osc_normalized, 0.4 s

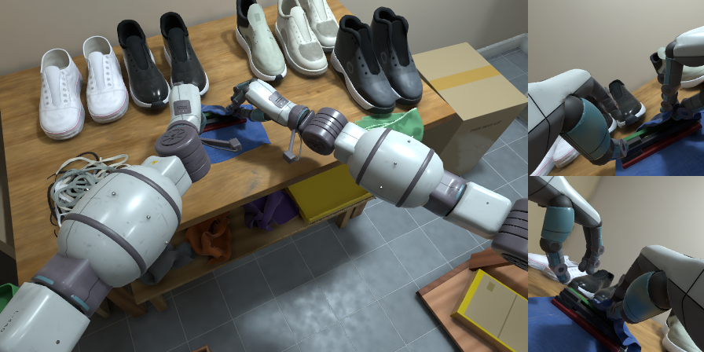R 829 -7 831, 65 41 -64, 61 24 76, 0, tips 21 47 155, 30 62 155, 6 59 154. L 834 100 851, 53 -16 -83, -82 15 -55, 36, tips 21 -30 153, 30 -86 154, 5 -87 154. Base. Camera 208 220 1495, 50 -25 -83, -43 -90 1

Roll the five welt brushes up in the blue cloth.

[-0.134, -0.003, 0.001, 0.000, 0.000, 0.000, 1.00, 0.000, 0.000, 0.000, 0.000, 0.000, 0.000, 0.000, 0.000, 0.000, -0.134, 0.001, 0.000, 0.000, 0.000, 0.000, 0.39, 0.000, 0.000, 0.000, 0.000, 0.000, 0.000, 0.000, 0.000, 0.000, 0.141, 0.000, 0.000]
